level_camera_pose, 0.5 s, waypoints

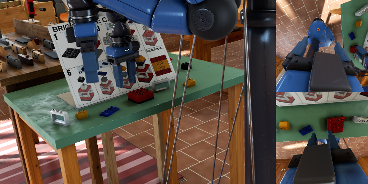R -78 378 1176, -1 100 1, 77 0 64, 41. L -136 252 888, 0 100 0, -9 0 100, 94. Base. Camera 460, -3 34 94, 99 10 0
R480595544499600501577500564041 L466563472500600500491500600094 B500500500

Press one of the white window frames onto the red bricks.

R437583523500600500563500578034
